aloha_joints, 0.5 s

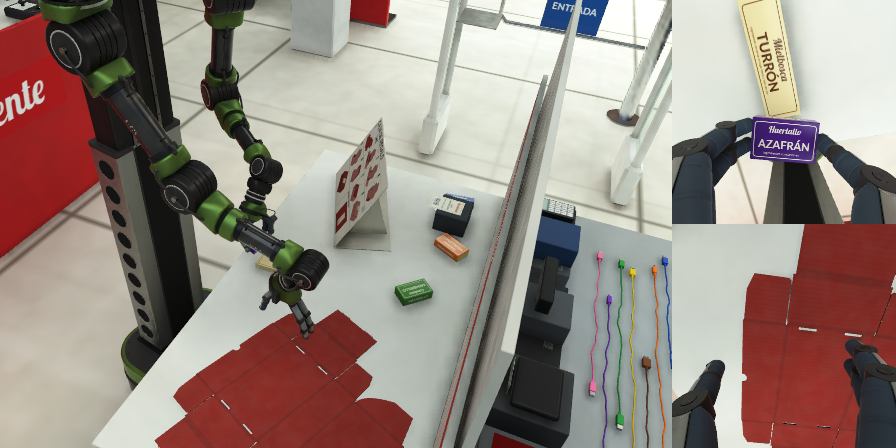R joints -8 30 46 6 -115 9, 548 -145 109, 0 0 -100, 100 0 0, 126, tips 0 -75 146, 12 74 147, -12 74 147. L joints -26 -25 106 38 -67 99, 281 64 89, 7 1 -100, -8 -100 -2, 64, tips 0 42 145, 12 -40 146, -12 -40 146. Torso joints 818. Base. Camera 1134 -913 1261, -39 66 -65, 84 55 6
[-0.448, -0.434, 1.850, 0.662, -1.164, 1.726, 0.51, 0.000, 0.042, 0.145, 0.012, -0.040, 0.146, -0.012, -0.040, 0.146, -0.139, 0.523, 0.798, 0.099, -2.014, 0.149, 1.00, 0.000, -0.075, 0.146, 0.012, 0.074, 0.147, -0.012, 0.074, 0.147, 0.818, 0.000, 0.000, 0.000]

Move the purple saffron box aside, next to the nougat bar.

[0.098, -0.574, 1.768, 0.766, -0.939, 1.442, 0.39, 0.000, 0.027, 0.143, 0.012, -0.029, 0.145, -0.012, -0.028, 0.145, -0.140, 0.526, 0.793, 0.099, -2.011, 0.150, 1.00, 0.000, -0.075, 0.146, 0.012, 0.074, 0.147, -0.012, 0.074, 0.147, 0.818, 0.000, 0.000, 0.000]
